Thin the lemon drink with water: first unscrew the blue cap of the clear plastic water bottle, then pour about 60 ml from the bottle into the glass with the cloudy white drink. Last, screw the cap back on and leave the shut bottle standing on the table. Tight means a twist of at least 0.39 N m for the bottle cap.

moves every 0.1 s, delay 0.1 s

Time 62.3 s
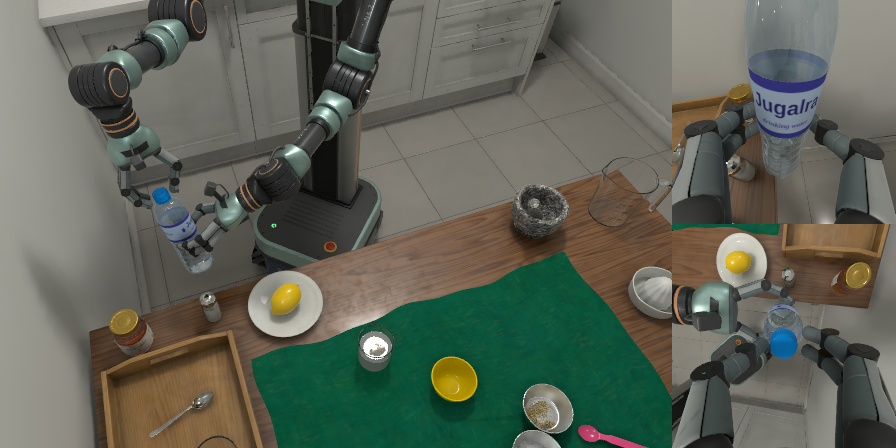C553 R413688414519597485414509451037t500473645i512527646m488527646e416646501 L420719410415543469475518595048t500533645i512468646m488468646e506687499

Rt500505500i500496500m500496500
Rt500505500i500496500m500496500
Rt500505500i500496500m500496500
Rt500499500i500496500m500496500
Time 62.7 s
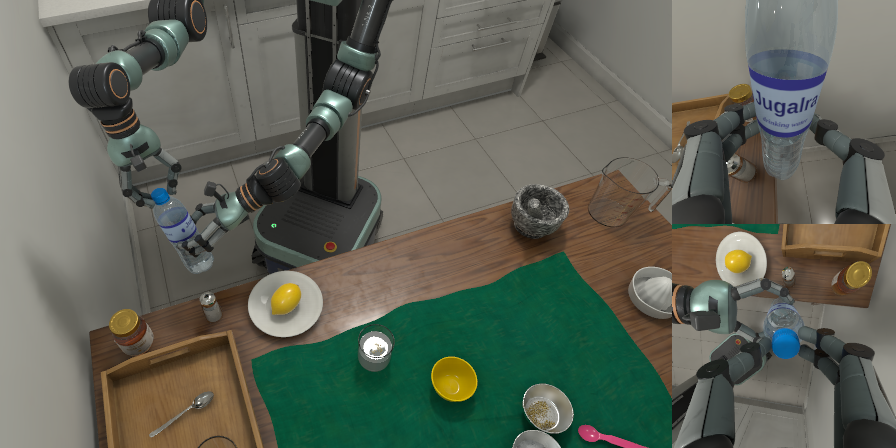C553 R413688414519597485414509451027t500478645i512523646m488522646e416647501 L420719410415543469475518595048t500533645i512468646m488468646e506687499

Rt500501499i500501500m500500501
Rt500513495i500492498m500492498
Rt500526489i500484495m500484494
Rt500532483i500476490m500476489
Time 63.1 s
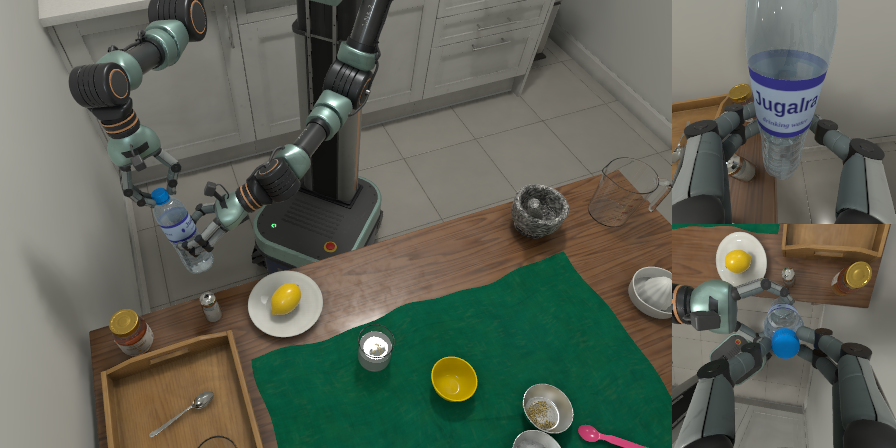C553 R413688414519597485414509451024t500480645i512521646m488521647e416647501 L420719410415543469475518595048t500533645i512468646m488468646e506686499

Rt500529484
Rt500529485i500475490m500475490
L501498502499500500500
hold
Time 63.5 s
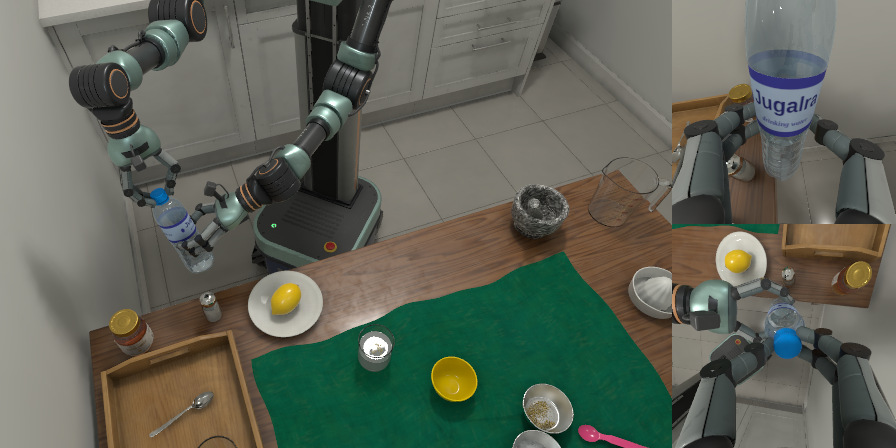C553 R413688414518597485414509450020t500483644i512521646m488520646e416647501 L420719410415543469475518595048t500533645i512468646m488468646e506687499

R500498502500496501500
R500498503496479503500
R499499503492461506500
R498499503491453507500
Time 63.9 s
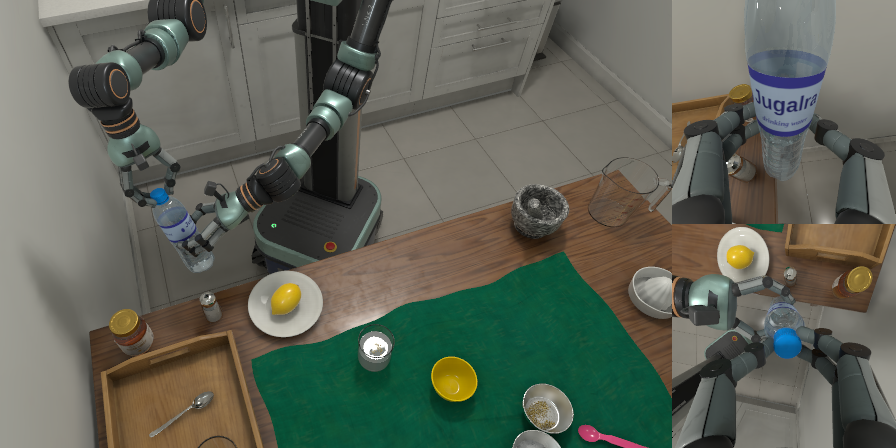C553 R413688415518597485421506439020t500483644i512521646m488520646e416646501 L420718410415543469475518595048t500533645i512468646m488468646e506687499

R498498502491452507500
R498498502491451507500
R499498502490451508500
R499498501490451508500
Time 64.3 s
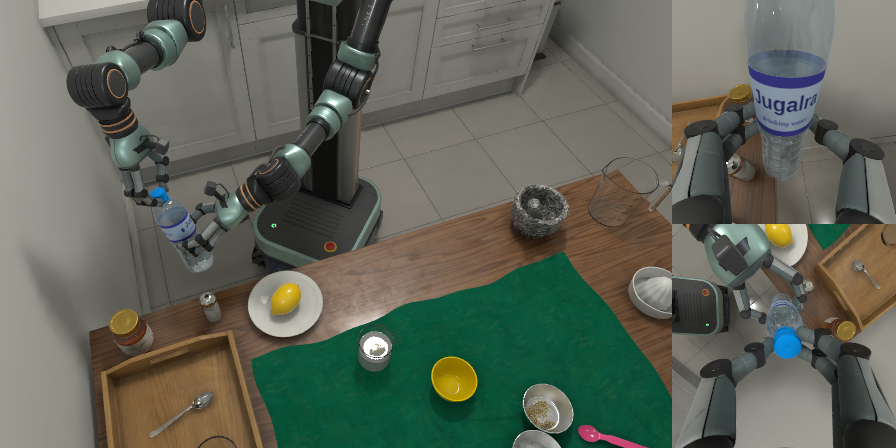C553 R412688415519597485481489402020t500483644i512521646m488520646e416646501 L420719410415543469475518595048t500533645i512468646m488468646e506687499

R499498501491450508500
R498497501491451508500
R499497501490451507500
R499497501490450507500
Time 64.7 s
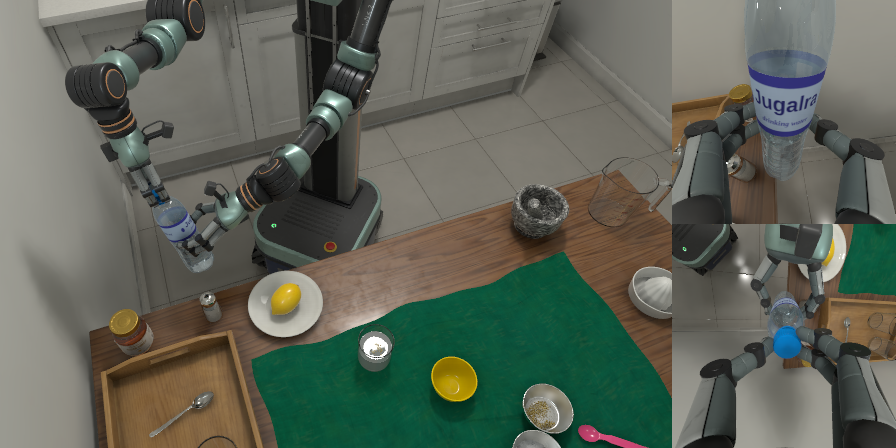C553 R412688415518597485552478418020t500482644i512521646m488519646e415646501 L420719410415543469475518595048t500533645i512468646m488468646e506687499

R499497500491451508500
R499497500491452508500
R500497500490451508500
R500497500490451508500
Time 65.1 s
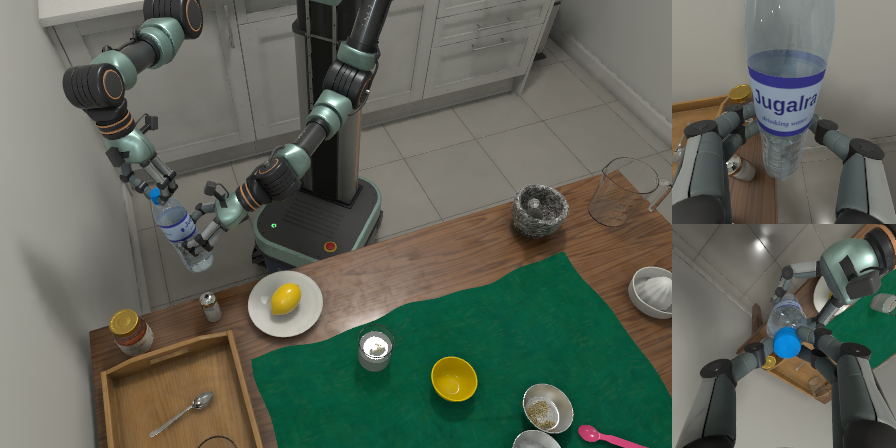C553 R411688414519597486595478478020t500482645i512520646m488519646e414644500 L420718410415543469475518595048t500533645i512468646m488468646e506687499

R501496501490451508500
R501496501490451508500
R501497501490451508500
R501497501490450508500
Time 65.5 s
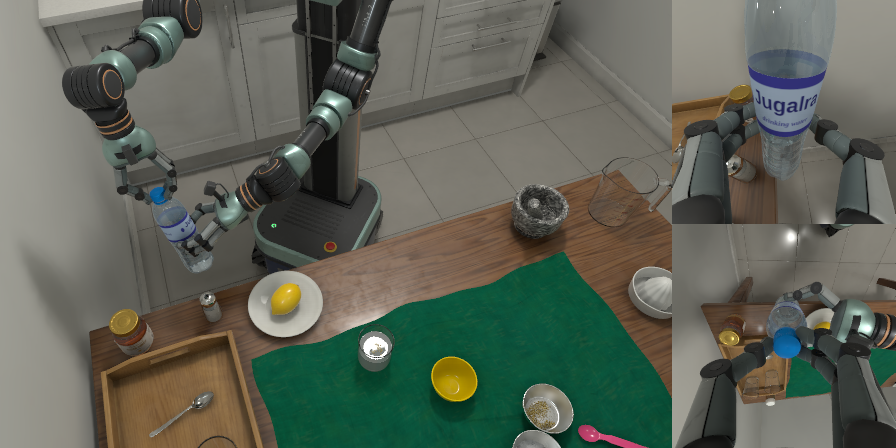C553 R412687413519597485581493558020t500482645i512520646m488519646e414643500 L420719410415543469475518595048t500533645i512468646m488468646e506687500

R502498502491454508500
R502498502494472505500
hold
hold
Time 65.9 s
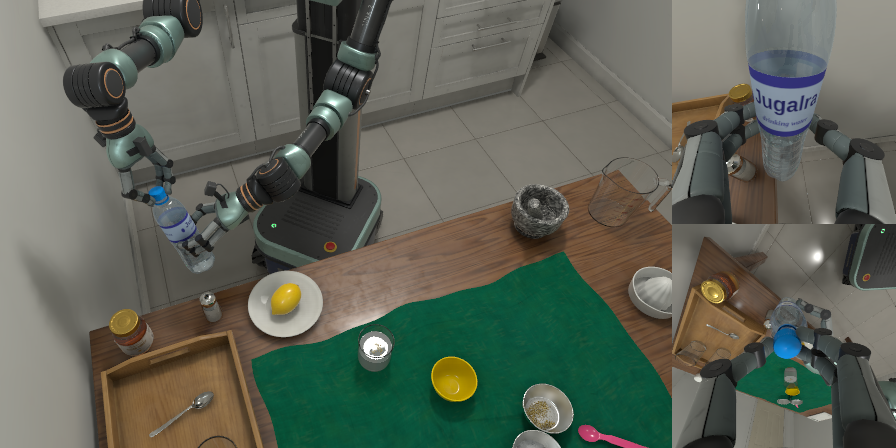C553 R412687413518597485541506591020t500482645i512520646m488519646e415643500 L420719410415543469475519595048t500533645i512468646m488468646e506687500

hold
R500497502
R499494503
R498488504
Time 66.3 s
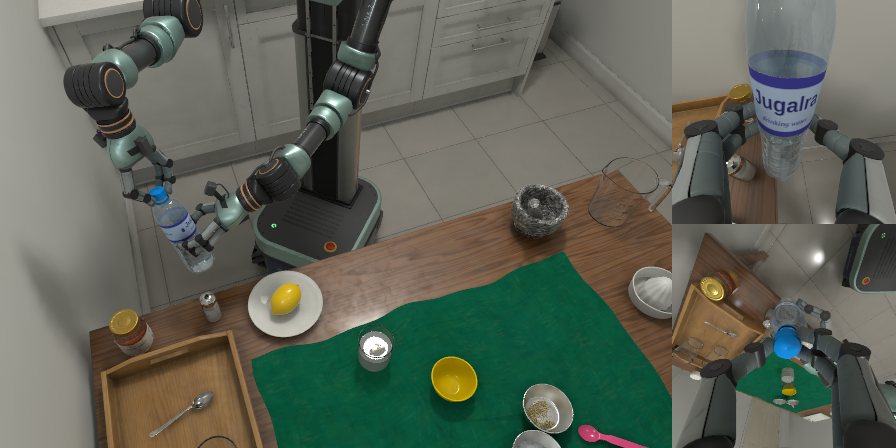C553 R412686413518597485540506592020t500482645i512520646m488519646e415643500 L420719410415543469475519595048t500533645i512468646m488468646e506687499

R497484504
R497480505
R497480505
R498484504
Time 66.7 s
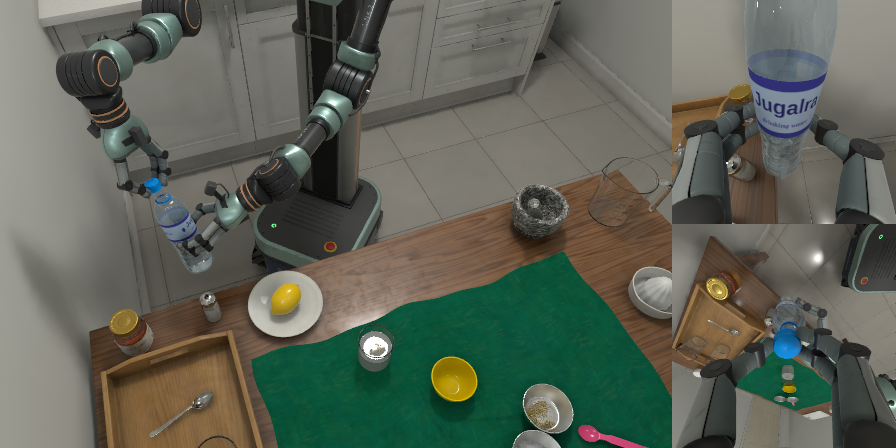C553 R411680414518597485540506591020t500482645i512520646m488519646e414642499 L420719410415543469475519595048t500533645i512468646m488468646e506687500

R498489504
R499494503
hold
hold
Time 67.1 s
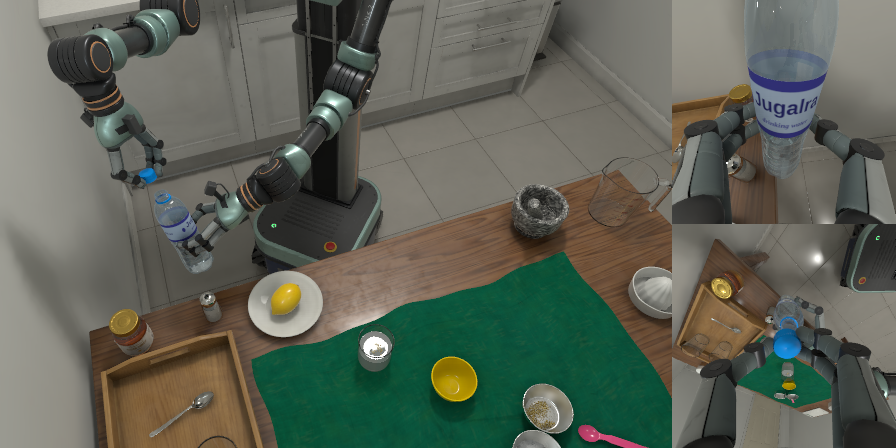C553 R410676415518597485540506591020t500482645i512520646m488519646e414641499 L420719410415543469475519595048t500533645i512468646m488468646e506687500

hold
L507500501500499500500t500470490m500524493
L514501500501498500500t500473491i500522494m500523494
L522501499502497501500t500474492i500521494m500521494
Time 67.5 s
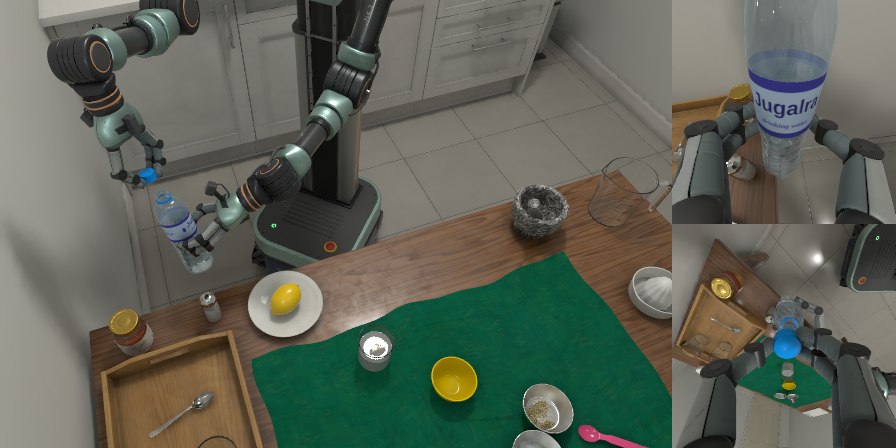C553 R410676415518597485540506591020t500482645i512520646m488519646e414641499 L421719410415543469474519595048t500533645i512468646m488468646e507687500

L528498499502495502500t500475493i500520495m500521495
L534493496502492504500t500476493m500520495
L538487492503489506500i500519495
L538485491505487508500t500476493m500519495
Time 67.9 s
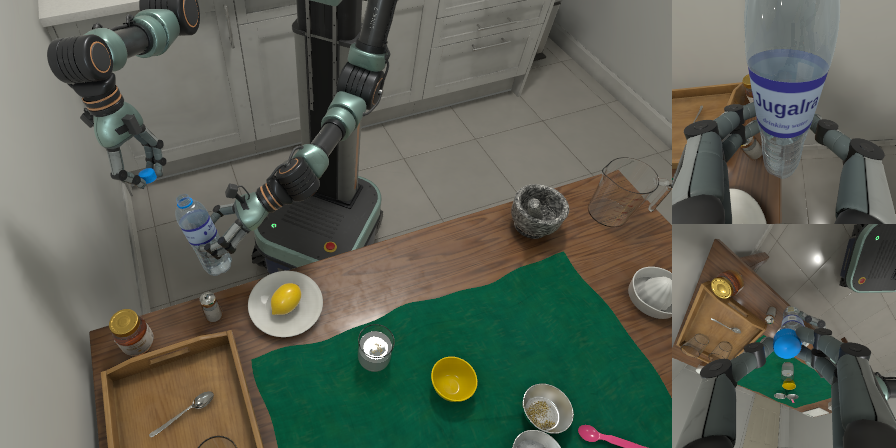C553 R410676415518597485540506591020t500482645i512520646m488519646e414641499 L435718408417541462464514592049t500534645i512468646m488468646e519691503

L536486490507487509500
L534489490509487510500
L533491491510488509500t500477494i500518496
L533496493511488508500
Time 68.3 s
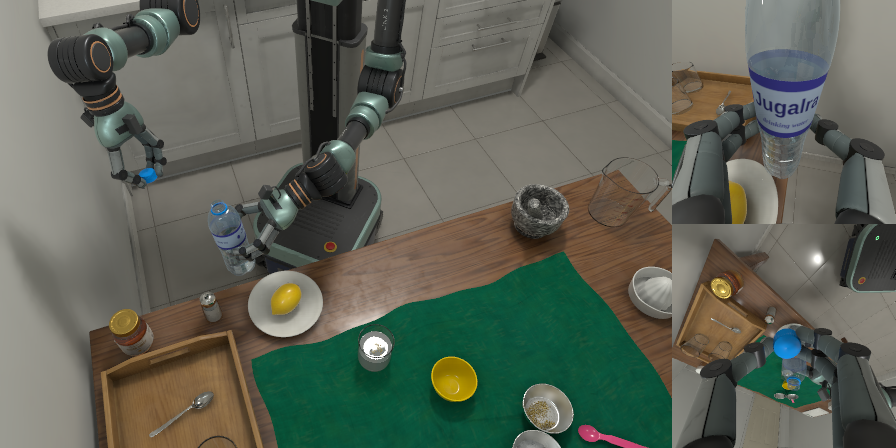C553 R410676415518597485540506591020t500482645i512520646m488519646e414641499 L449713403420535452448499585049t500534645i512468646m488467646e528692505

R500499502 L533498493511488508500
L533500494511489508500
L535500494512489508500
L536500494512489507500
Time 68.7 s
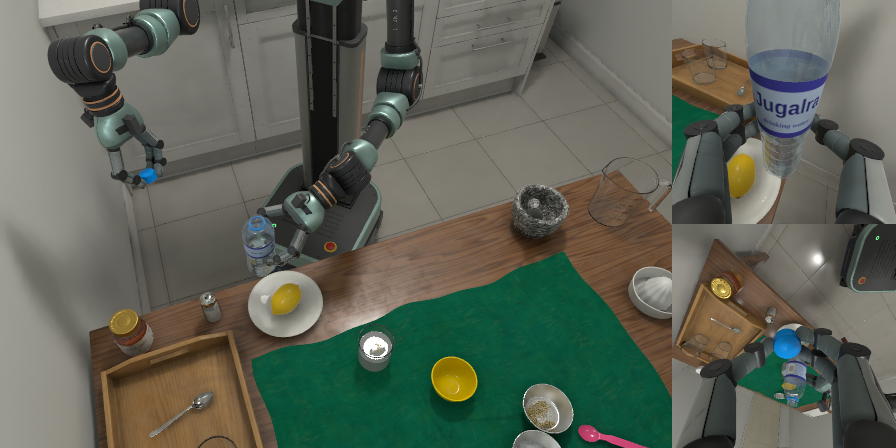C553 R410676415518597485540506591020t500482645i512520646m488519646e414641499 L464713399425535444435478573049t500534645i512468646m488467646e539692506

L540500493512488506500
L544500492512488505500
Rt500528486i500475489m500476489 L546499492512488504500
L545499491513489504500
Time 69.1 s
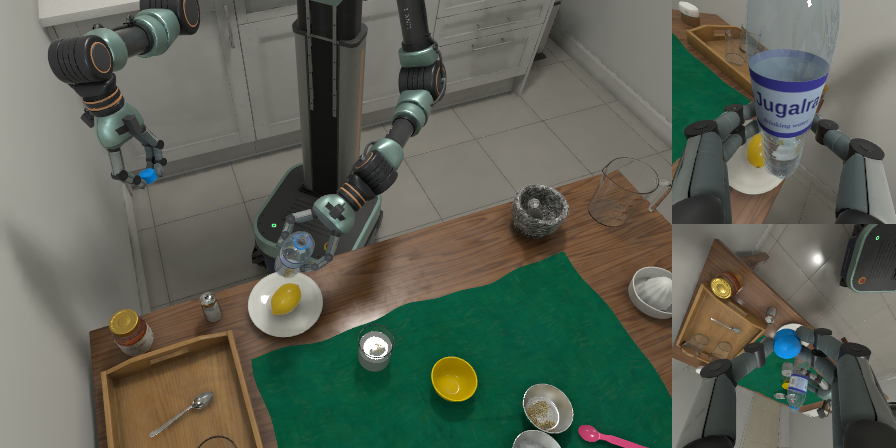C553 R410676415518597485540506591020t500482645i512520646m488519646e414641499 L482714395432540439427460555049t500534645i512468646m488467646e553688505

L540499490514491505500
L530500491515494506500
L519501492515497508500
L511504494515498510500m500518496
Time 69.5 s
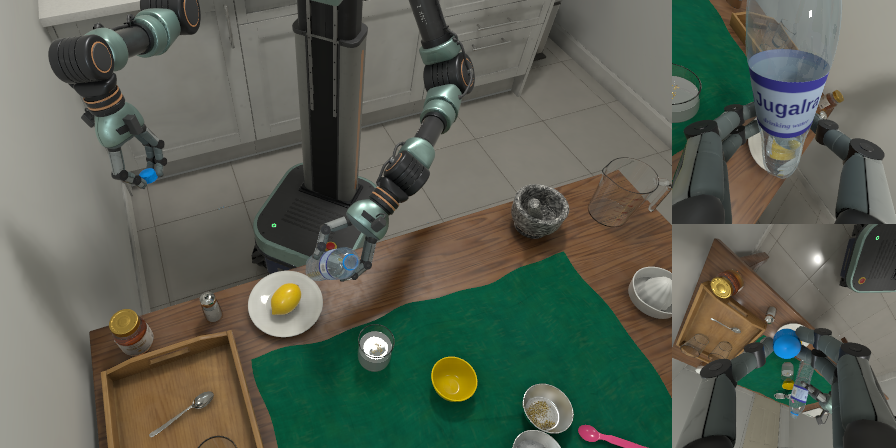C553 R410676415518597485540506591020t500482645i512520646m488519646e414641499 L500715390436549440425443533049t500534645i512468646m488467646e566681499

L506505495515499510500
L504508497515500510500
L502511498514500511500
L501514499515500511500
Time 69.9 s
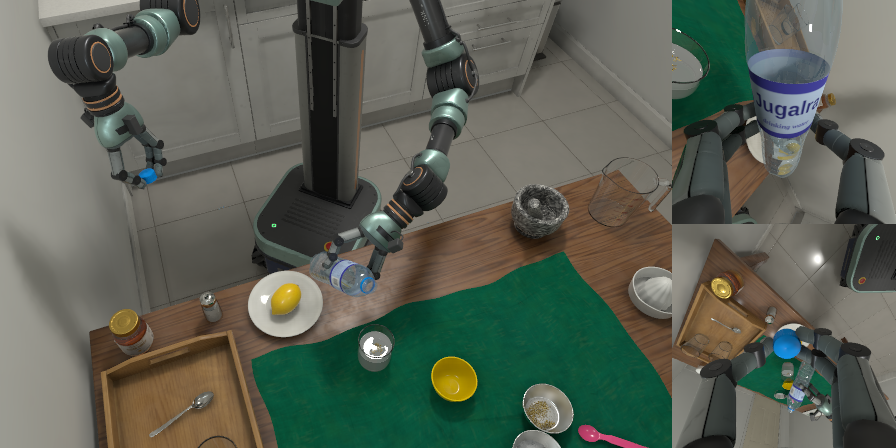C553 R410676415518597485540506591020t500482645i512520646m488519646e414641499 L503718388430551450433428519049t500534645i512468646m488467646e565679494

L500515500515500510500
L499514502513500509500
L498513504512500509500
L498511504511500508500
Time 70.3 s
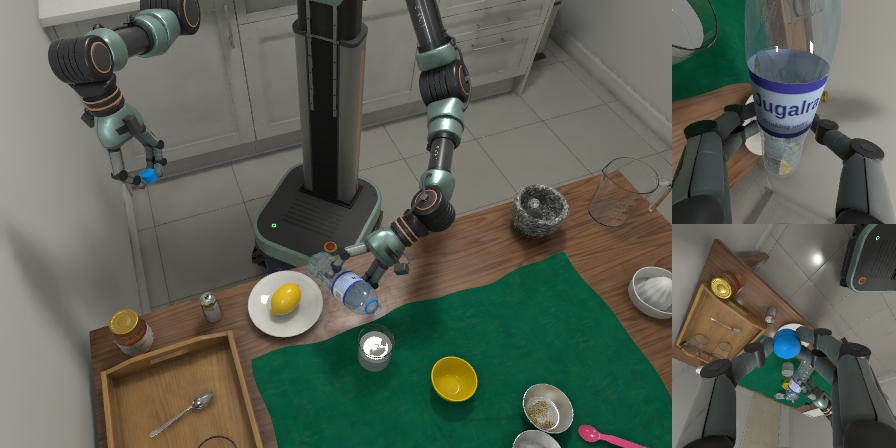C553 R410676415518597485540506591020t500482645i512520646m488519646e414641499 L503725387422549460446416502049t500534645i512468646m488467646e560679488

L499511503510500507500
L499509502508500506500
L499506502507500505500
L500503502506500504500t500475492i500519495m500520495
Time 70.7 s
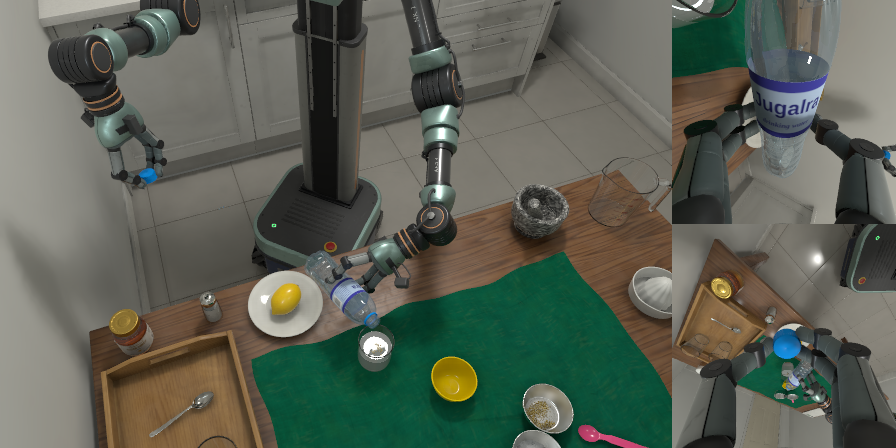C553 R410676415518597485540506591020t500482645i512520646m488519646e414641499 L502731388417545468456411488050t500534645i512468646m488467646e554677482

L500501502505500504500
L500499502504500503500
L500498502504500502500
hold
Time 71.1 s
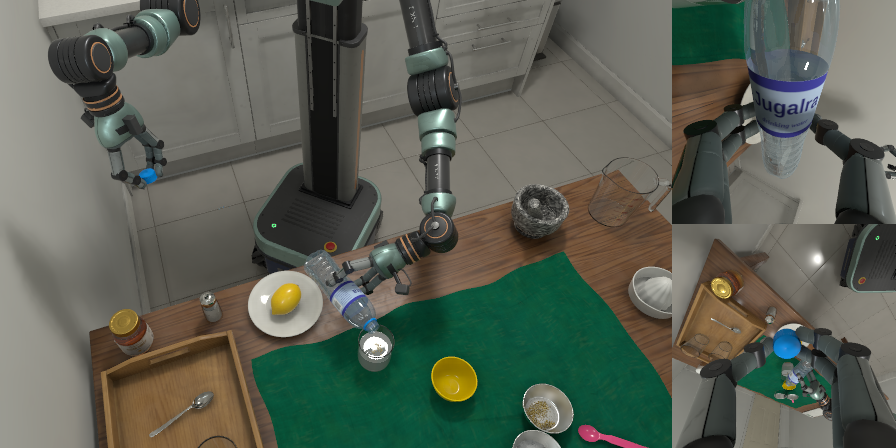C553 R410676415518597485540506591020t500482645i512520646m488519646e414641499 L502732388414543472461410481049t500534645i512467646m488467646e552676479

hold
hold
hold
hold
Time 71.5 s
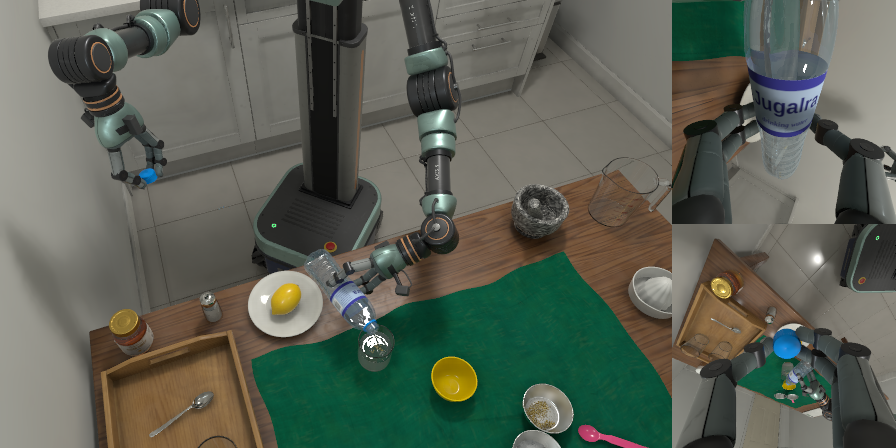C553 R410676415518597485540506591020t500482645i512520646m488519646e414641499 L502732388414543472462410480049t500533645i512467646m488467646e552676479

L499497502
hold
hold
hold
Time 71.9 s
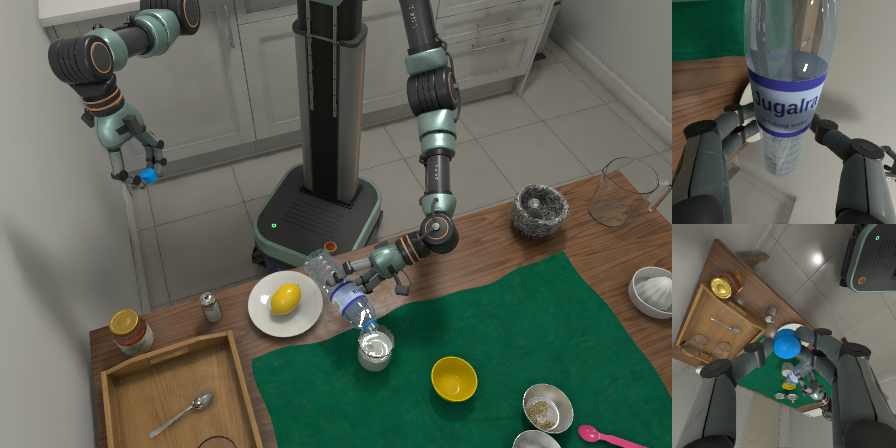C553 R410676415518597485540506591020t500482645i512520646m488519646e414641499 L502732388414543472461410480049t500533645i512467646m488467646e552676479

hold
hold
hold
hold
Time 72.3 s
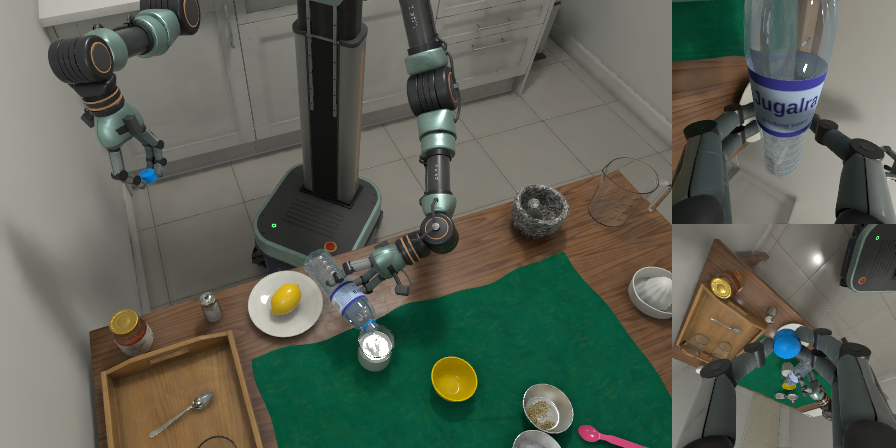C553 R410676415518597485540506591020t500482645i512520646m488519646e414641499 L502732388414543472461410480049t500533645i512467646m488467646e552676479

hold
hold
hold
hold
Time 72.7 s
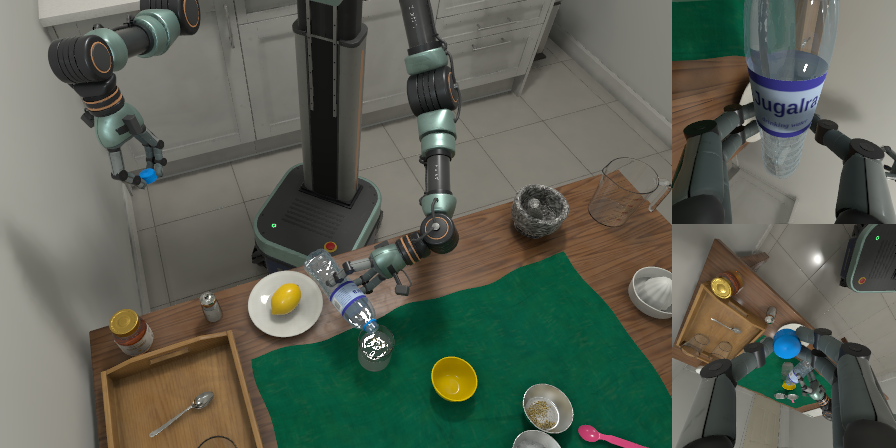C553 R410676415518597485540506591020t500482645i512520646m488519646e414641499 L502732388414543472461410480049t500533645i512467646m488467646e552676479

hold
hold
hold
hold
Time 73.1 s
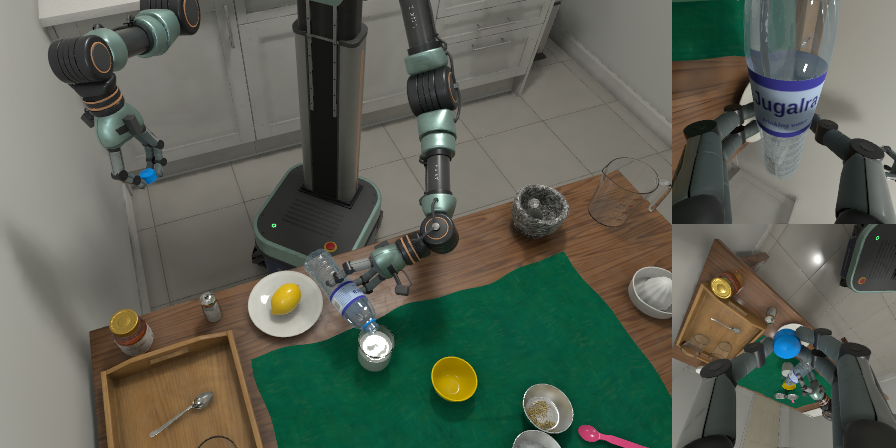C553 R410676415518597485540506591020t500482645i512520646m488519646e414641499 L502732388414543472461410480049t500533645i512467646m488467646e552676479

hold
hold
hold
hold
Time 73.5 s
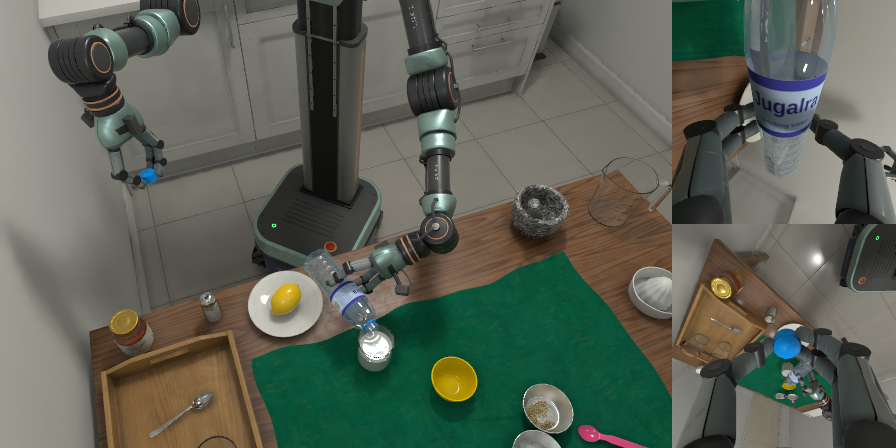C553 R410676415518597485540506591020t500482645i512520646m488519646e414641499 L502732388414543472461410480049t500533645i512467646m488467646e552676479

hold
hold
hold
hold
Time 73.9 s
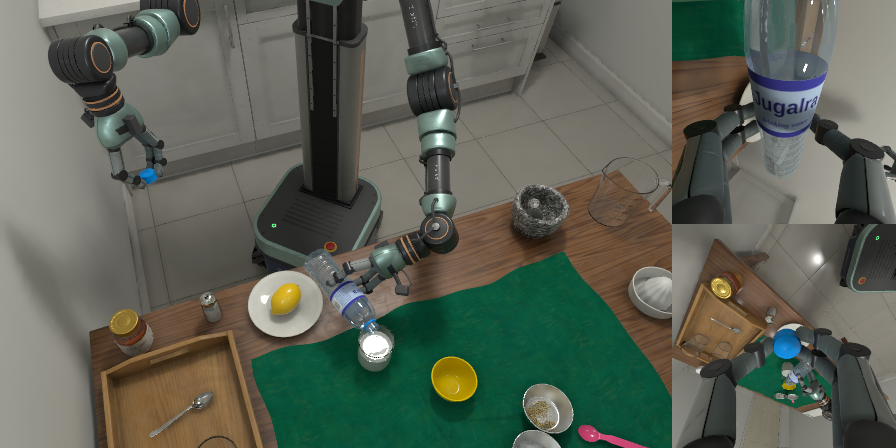C553 R410676415518597485540506591020t500482645i512520646m488519646e414641499 L502732388414543472461410480049t500533645i512467646m488467646e552676479

hold
hold
hold
hold
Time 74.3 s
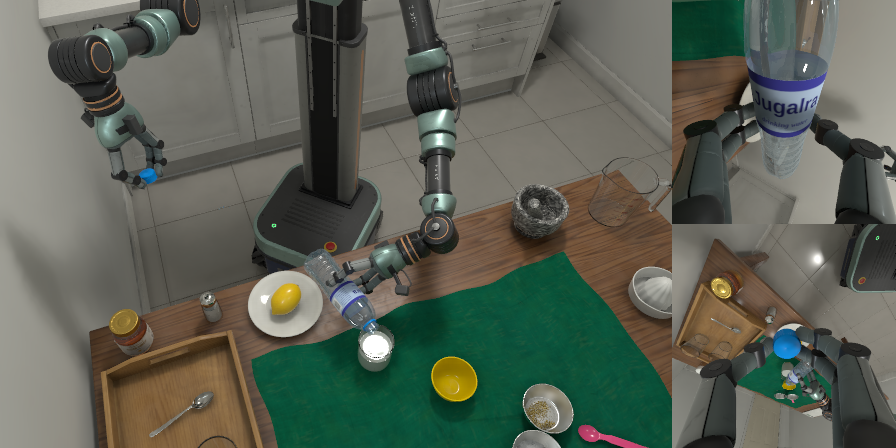C553 R410676415518597485540506591020t500482645i512520646m488519646e414641499 L502732388414543472461410480049t500533645i512467646m488467646e552676479

hold
hold
hold
hold
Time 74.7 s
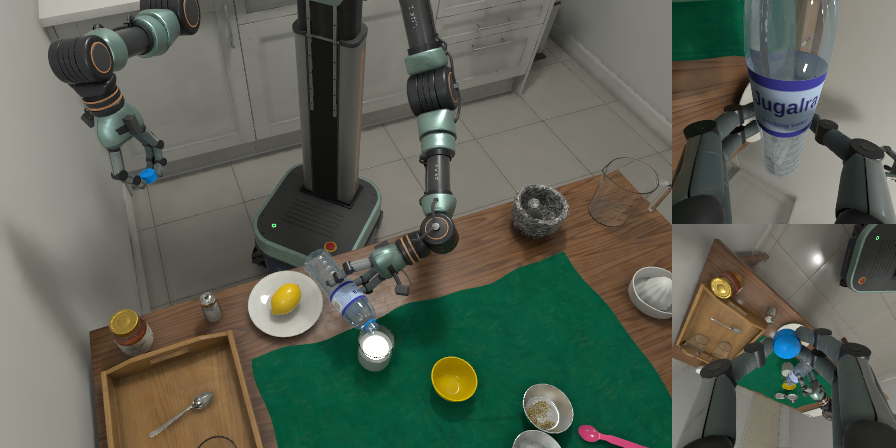C553 R410676415518597485540506591020t500482645i512520646m488519646e414641499 L502732388414543472461410480049t500533645i512467646m488467646e552676479

L500497502501500501500
L501497502501500502500
L501496501501500502500
L500496501502500501500
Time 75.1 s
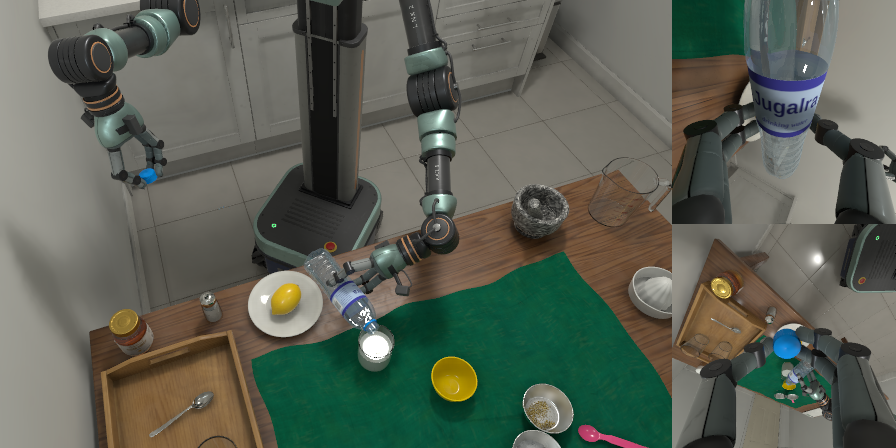C553 R410676415518597485540506591020t500482645i512520646m488519646e414641499 L502732389414542473463410479049t500533645i512467646m488467646e552675478

hold
hold
hold
L500497502500500501500
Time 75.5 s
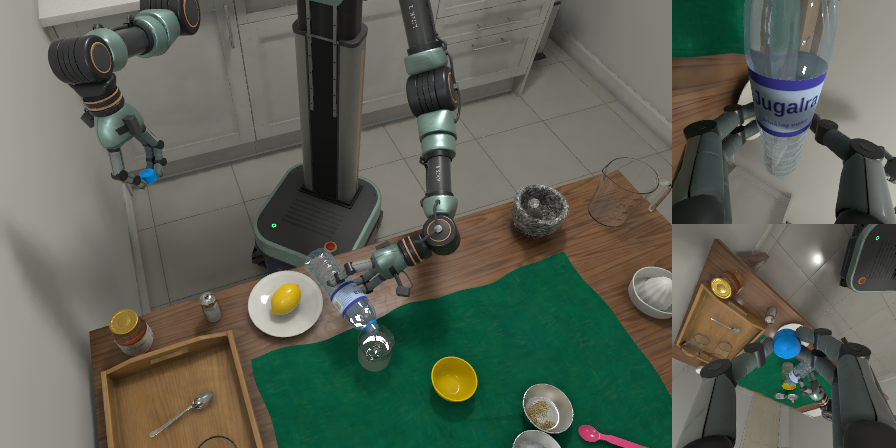C553 R410676415518597485540506591020t500482645i512520646m488519646e414641499 L502732388413542473464410477049t500533645i512467646m488467646e551675477

L500497502501500501500
L500496502502500501500
L500496502502500501500
hold
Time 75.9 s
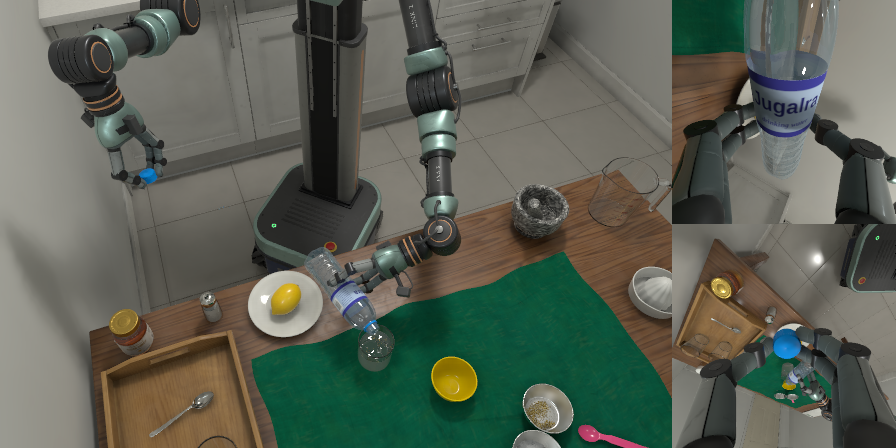C553 R410676415518597485540506591020t500482645i512520646m488519646e414641499 L502731388412541474465410475049t500533645i512467646m488467646e551674477

Rt500528487i500475489m500475489
hold
hold
hold
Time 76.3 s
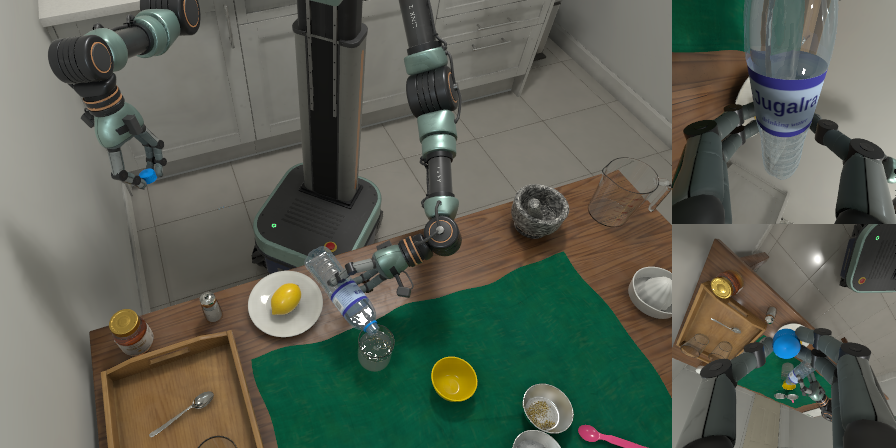C553 R410676415518597485540506591020t500482645i512520645m488519646e414641499 L502731388412541475465410475049t500533645i512467646m488467646e551674477

hold
hold
hold
hold
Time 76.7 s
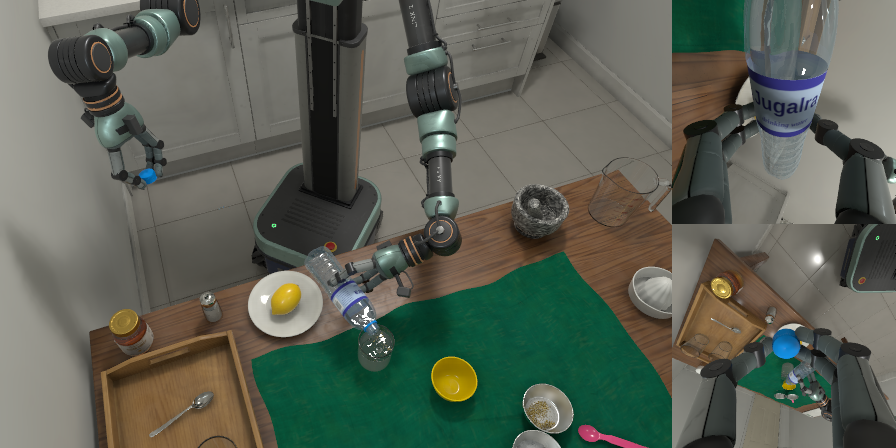C553 R410676415518597485540506591020t500481645i512520645m488519646e414641499 L502731388412541475465410475049t500533645i512467646m488467646e551674477

hold
hold
hold
hold
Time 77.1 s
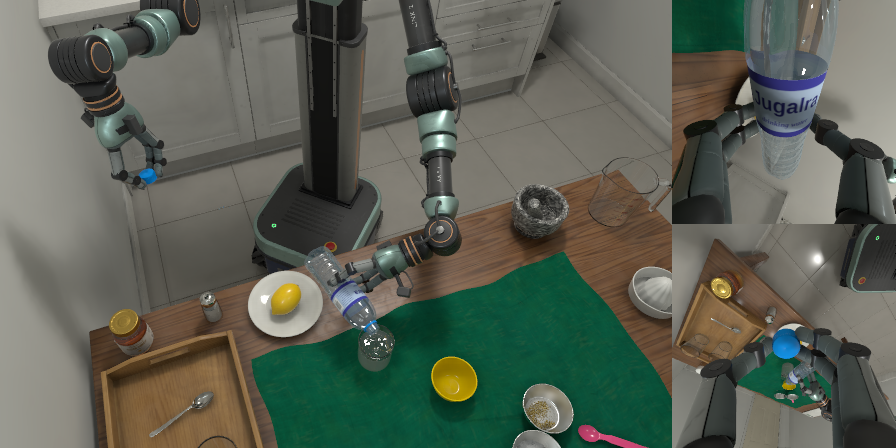C553 R410676415518597485540506591020t500481645i512520645m488519646e414641499 L502731388412541475465410475049t500533645i512467646m488467646e551674477

hold
hold
hold
hold
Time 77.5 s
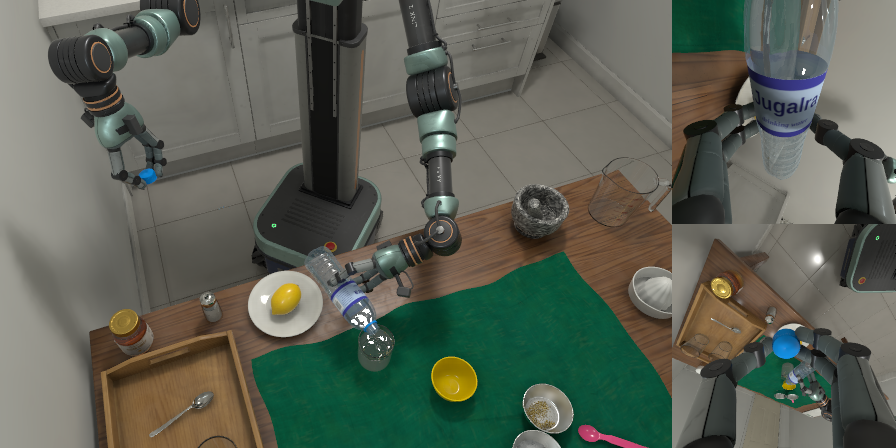C553 R410676415518597485540506591020t500481645i512520645m488519646e414641499 L502731388412541475465410475049t500533645i512467646m488467646e551674477

hold
hold
hold
hold
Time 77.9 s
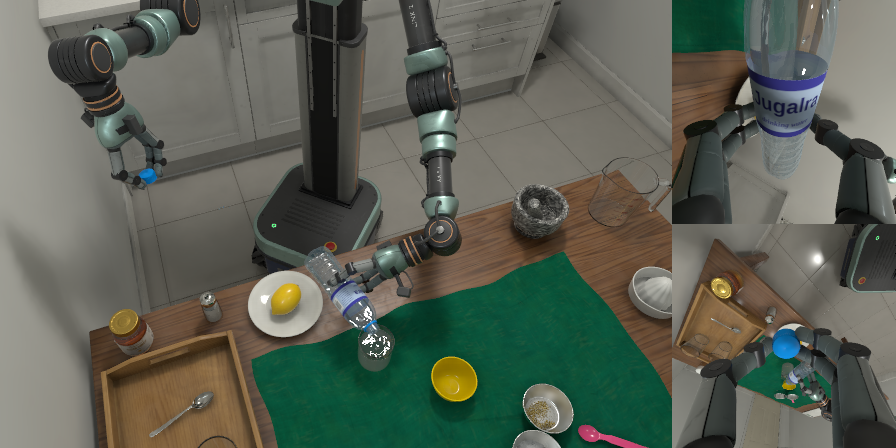C553 R410676415518597485540506591020t500481645i512520645m488519646e414641499 L502731388412541475465410475049t500533645i512467646m488467646e551674477

hold
hold
hold
hold
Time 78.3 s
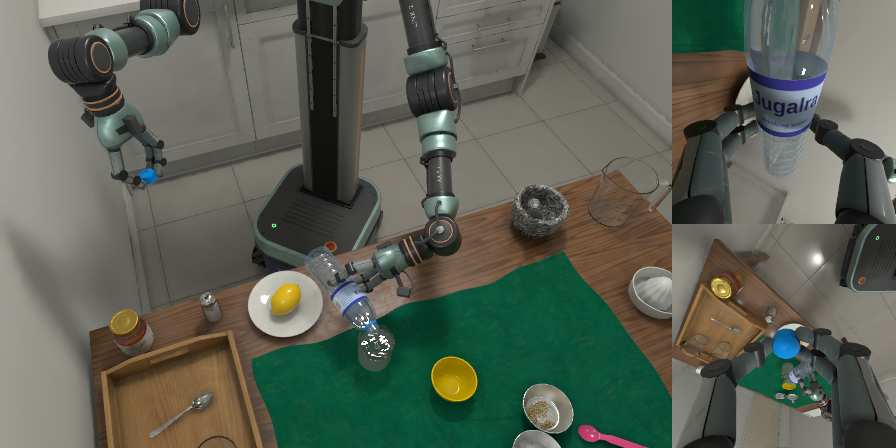C553 R410676415518597485540506591020t500481645i512520645m488519646e414641499 L502731388412541475465410475049t500533645i512467646m488467646e551674477

hold
hold
hold
hold
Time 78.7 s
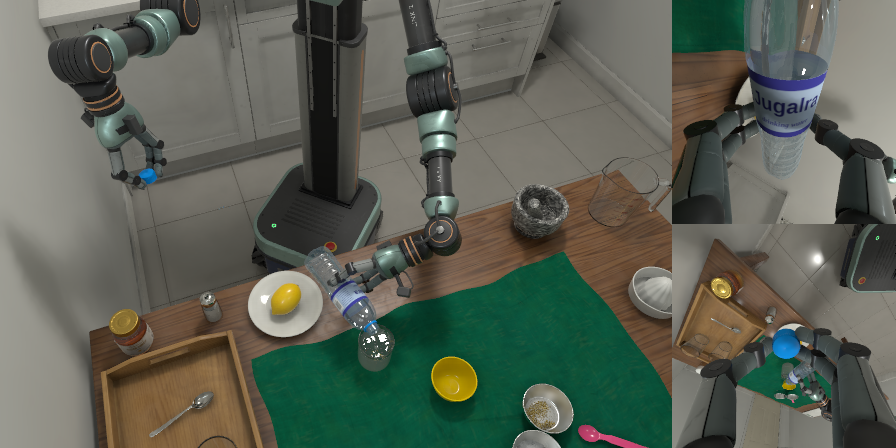C553 R410676415518597485540506591020t500481645i512520645m488519646e414641499 L502731388412541475465410475049t500533645i512467646m488467646e551674477

hold
hold
hold
hold
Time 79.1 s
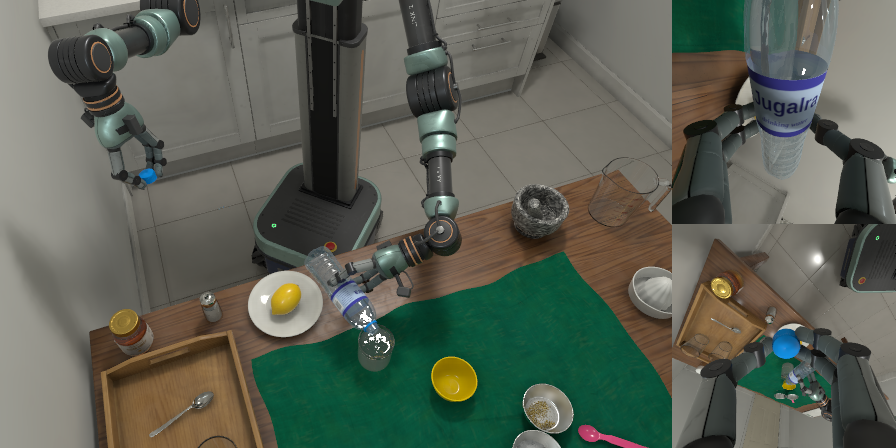C553 R410676415518597485540506591020t500481645i512520645m488519646e414641499 L502731388412541475465410475049t500533645i512467646m488467646e551674477

hold
hold
hold
hold
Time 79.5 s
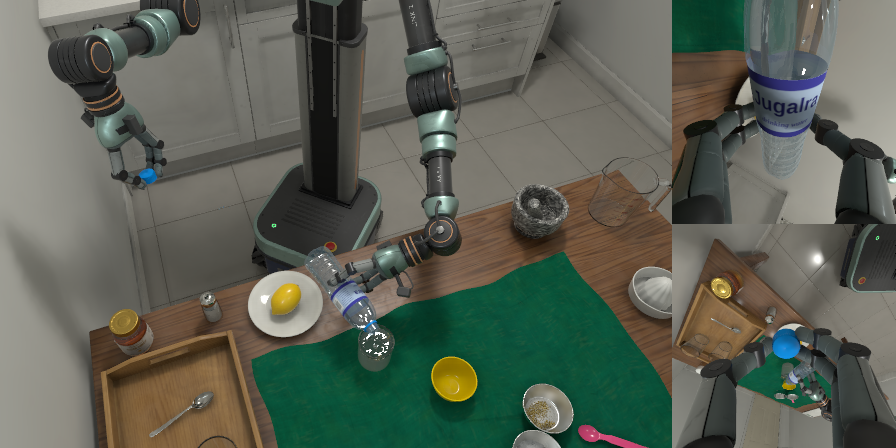C553 R410676415518597485540506591020t500481645i512520645m488519646e414641499 L502731388412541475465410475049t500533645i512467646m488467646e551674477

hold
hold
hold
hold
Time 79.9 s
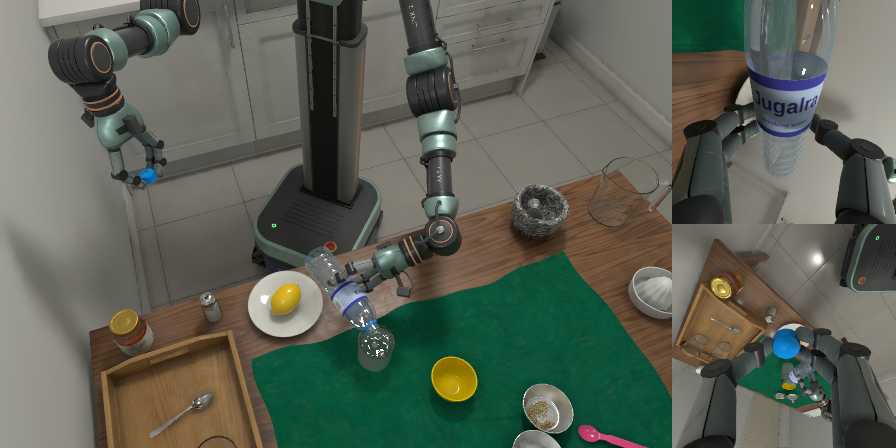C553 R410676415518597485540506591020t500481645i512520645m488519646e414641499 L502731388412541475465410475049t500533645i512467646m488467646e551674477

hold
hold
hold
hold
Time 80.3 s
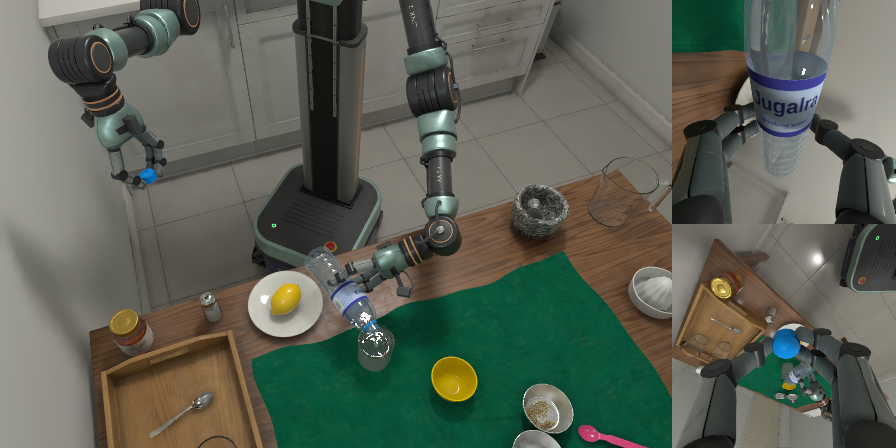C553 R410676415518597485540506591020t500481645i512520645m488519646e414641499 L502731388412541475465410475049t500533645i512467646m488467646e551674477

L499499502497500499500
L499500502495500497500
L499500503494500495500
Rt500529485i500476490 L499498502493500495500
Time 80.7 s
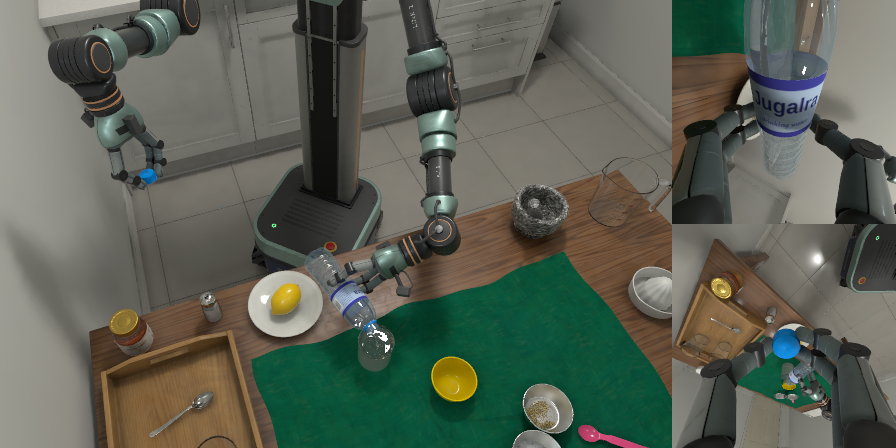C553 R410676415518597485540506591020t500481645i512520645m488519646e414641499 L502731388413542473464410478049t500533645i512467646m488467646e552675478

L500497502495500497500
hold
hold
hold
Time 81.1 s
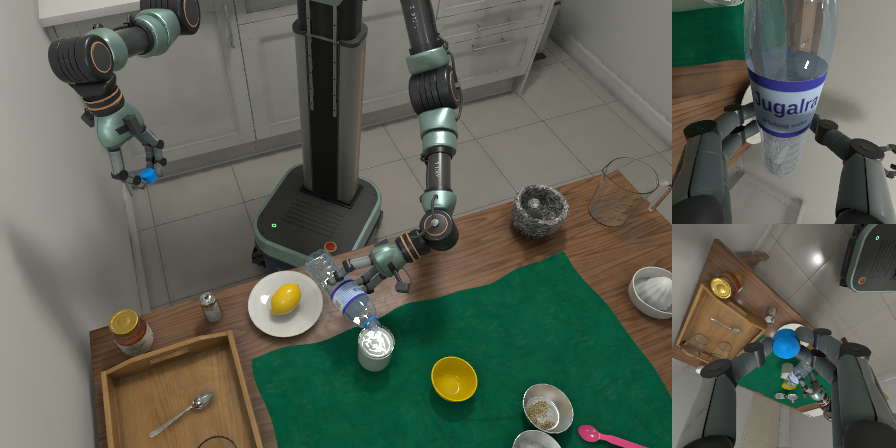C553 R410676415518597485540506591020t500482645i512520645m488519646e414641499 L502731388415544470459410484049t500533645i512467646m488467646e553677481

hold
hold
hold
hold
